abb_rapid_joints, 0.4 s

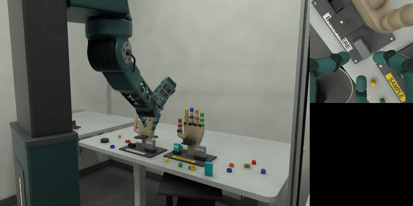R joints -32 50 63 50 -105 93, 500 385 161, 5 21 -98, 67 -73 -12, 42, tips 0 -29 152, 25 15 153, -26 15 153. Torso joints 610. Base. Camera -257 -669 459, 59 79 -14, 80 -60 0
MoveAbsJ [-32.0,49.6,62.9,50.1,-105.0,93.4], vmax, fine, tool0;
g_MoveTo 42.4;
Set_thumb [0.0,-29.4,152.4];
Set_index [25.4,14.7,152.8];
Set_middle [-25.7,14.8,152.7];
Set_torso [609.8];
Set_base [0.0,0.0,0.0];

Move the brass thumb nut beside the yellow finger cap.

MoveAbsJ [-22.8,51.4,63.4,50.7,-108.0,104.5], vmax, fine, tool0;
g_MoveTo 42.5;
Set_thumb [0.0,-29.1,152.4];
Set_index [25.4,15.1,152.7];
Set_middle [-25.3,14.0,152.7];
